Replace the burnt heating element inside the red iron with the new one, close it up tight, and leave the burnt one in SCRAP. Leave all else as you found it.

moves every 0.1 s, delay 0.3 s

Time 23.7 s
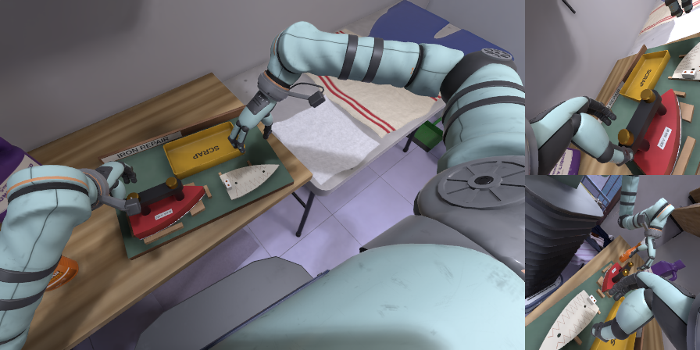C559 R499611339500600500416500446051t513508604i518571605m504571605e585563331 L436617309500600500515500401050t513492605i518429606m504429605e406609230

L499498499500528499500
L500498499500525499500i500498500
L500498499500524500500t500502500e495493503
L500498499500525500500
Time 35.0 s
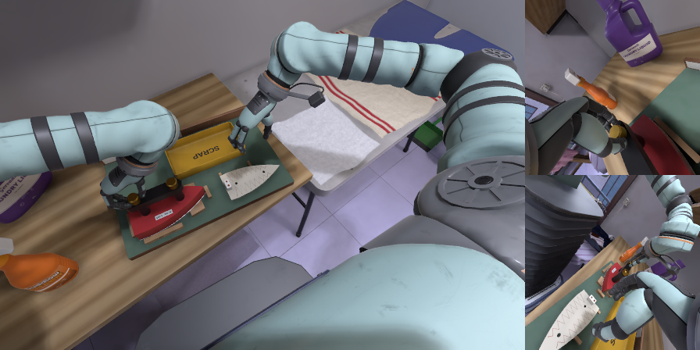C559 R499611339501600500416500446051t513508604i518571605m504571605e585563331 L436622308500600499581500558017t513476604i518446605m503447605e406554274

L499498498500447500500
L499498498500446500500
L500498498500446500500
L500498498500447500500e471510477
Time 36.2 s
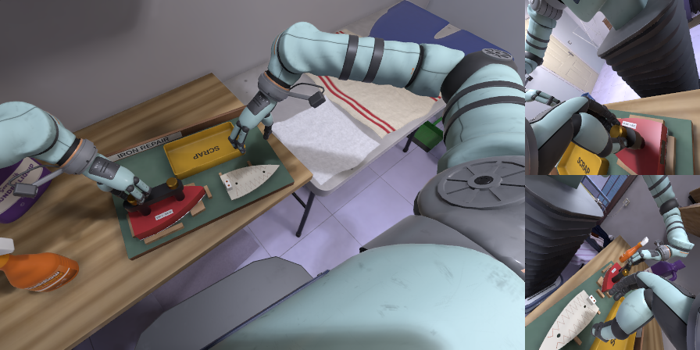C559 R499611338500600500416500446051t513508604i518571605m504571605e586563331 L437622308499600499400499503016t513476604i518447605m503448605e384554253

L501498498500483500500
L501498498500492500500
hold
L501498498500500500500
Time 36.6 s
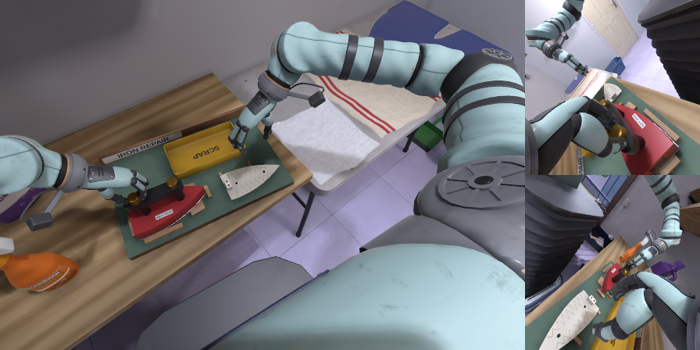C559 R499611339501600500416501446051t513508604i518571605m504571605e586563331 L437622308500600500412500452016t512476604i518447605m503448605e378548244

hold
Lt502489497i499506498m500504498
Lt501496499i500502499m500501499
L501498499500501500500t500501500i500499500m500499500
L501498499500503500500t500501500i500499500m500499500
L500498499500507500500t500501500i500498500m500498500
L500499499500517500500t500502500i500497500m500497500
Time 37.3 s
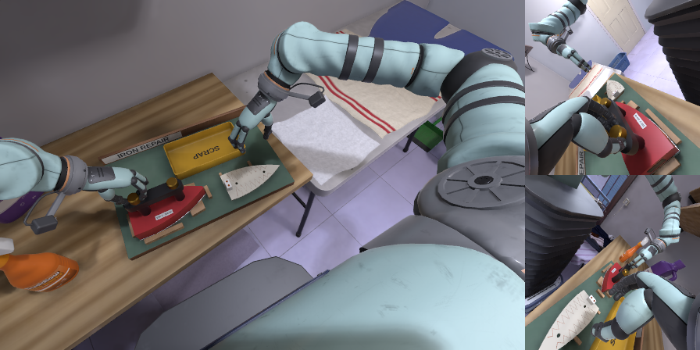C559 R499611338501600500416501446051t513508604i518571605m504571605e586563331 L437622308501600500414500449016t512476604i518446605m503448605e378546244

L500499498500529500500t500505500i500495500m500493500e506513510
L500499499500539500500
L500498500500546500500t501503500
L500499499500550500500t501501500
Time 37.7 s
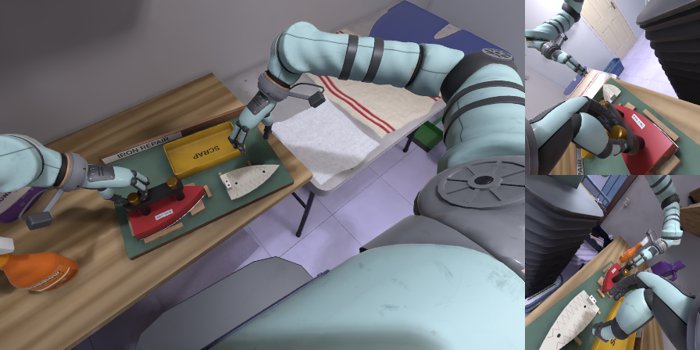C559 R499611339501600500416501446051t513508604i518571605m504571605e586563331 L437621308500600499408500461021t512478604i518444605m503446605e378549245

L500499499500553500500e528505535
L500499499501554501500
L500498499501553501500
L500498499500553501500
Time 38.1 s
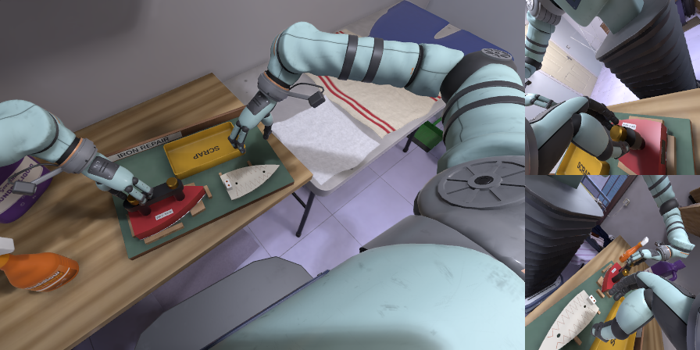C559 R499611339501600500416501446051t513508604i518571605m504571605e586563331 L437622308501600499404501527030t512482604i518440605m503440605e386555255

L499499499500554501500e531495525
L499499499501554501500
L499498499501554502500
L499499499501553502500
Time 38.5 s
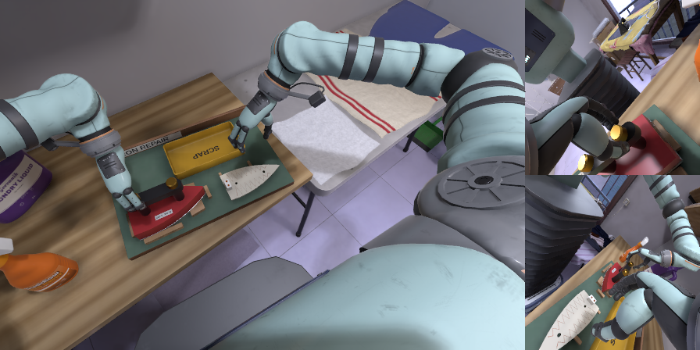C559 R499611338501600500416501446051t513508604i518571605m504571605e586563331 L437621308502600500454501589030t513482604i518440605m503440605e398556268

L499499499501553501500e509498506
L499498499501553501500e503496502
L500498499501553501500e498498499
L500499499500553500500
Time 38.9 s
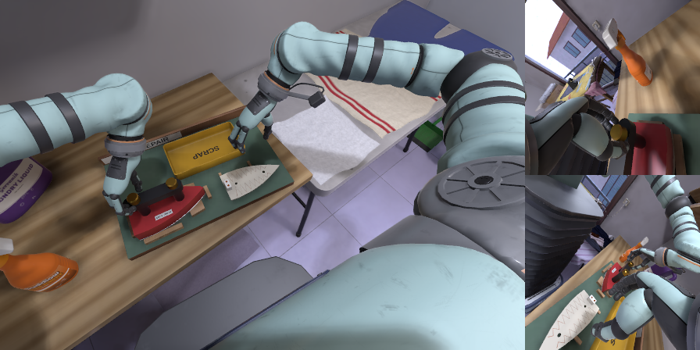C559 R499611338500600500416500446051t513508604i518571605m504571605e585563331 L436622308501600499534500594030t513482604i518440605m503440605e407555274

L500499498500551500500
L500499498501542500500
L499499499501529500500
L500499499500515500500
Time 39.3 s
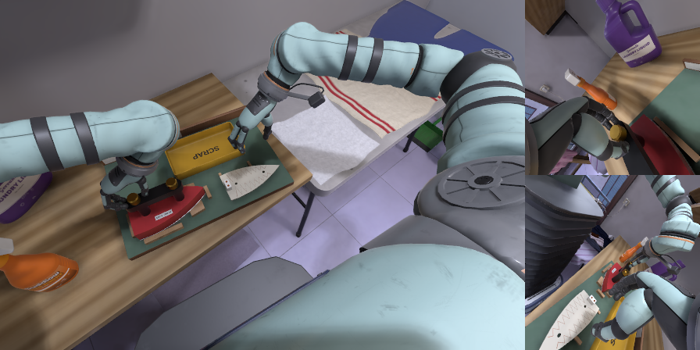C559 R499611338500600500416500446051t513508604i518571605m504571605e585563331 L436622309501600499592500539030t513482604i518440605m503440605e405555273

hold
hold
hold
Lt500497500i499502500m500503500
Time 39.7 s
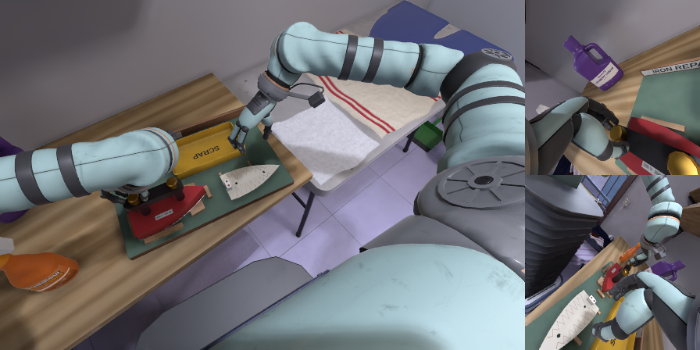C559 R499611339501600500416500446051t513508604i518571605m504571605e586563331 L437621309500600500600500494030t513482604i518440605m503440605e400563268

L499499498t500494500i499507500m500505500
L499499498500498500500i500509500m500505500
L499498498500493500500t500495500i500504500m500505500
L500498498500475500500t500496500i500499500m500505500
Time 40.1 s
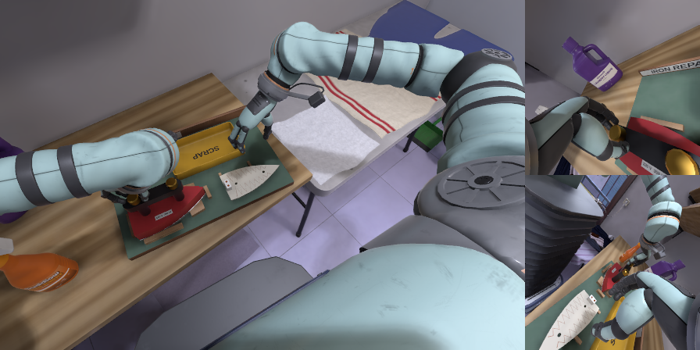C559 R499611339500600500416500446051t513508604i518571605m504571605e585563331 L437622309500600500600500493029t513482604i518440605m503440605e400563268

L500499499500456500500t500498499i500502499m500501499
L500498499500447500500t501493498i500507499m501501499
L499498499500446500500t501488496i499511497m501503498
L499498498500446500500t501487496m501505498
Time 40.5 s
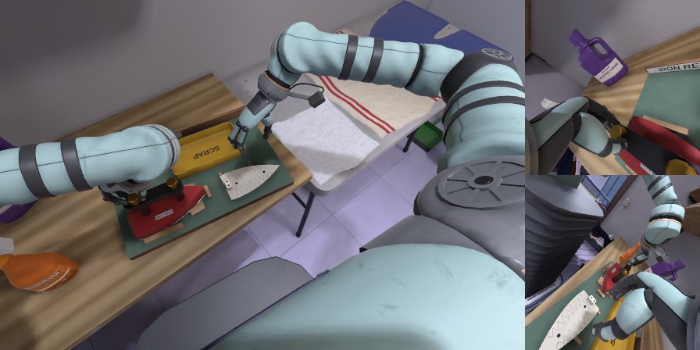C559 R499611339501600500416501446051t513508604i518571605m504571605e586563331 L437622308500600500599500511019t513477605i518445605m503446606e402559271

L499498498500447500500t501487496i499511496m500506498
L500498498500447500500
L500498498500447500500
L500498498500447500500
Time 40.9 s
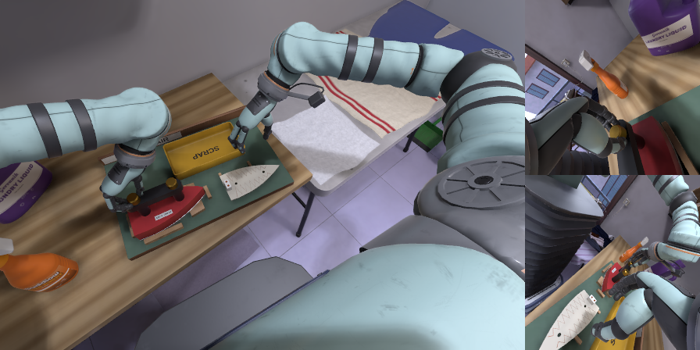C559 R499611338501600500416500446051t513508604i518571605m504571605e585563331 L436622308500600500559500581016t513475604i518447605m504446605e408550276

L500498498500446500500i499510497e475508482
L500498498500446500500t501489497i499508498m500503499e469516475
L500498498500447500500t501490498
L500498498501447500500t500491498i500507498m500502499
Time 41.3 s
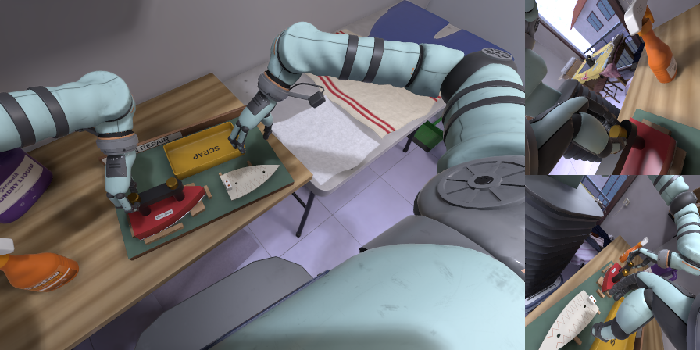C559 R499611338500600500416500446051t513508604i518571605m504571605e586563331 L436622308500600500470500595016t513476604i518447605m503447605e401551271

L500498498501447500500t501490497m500503499
L500498498500447499500t501488497i500509497
L500498499500448499500t501487496i499510497m501504499
L500498499501453500500t501486496
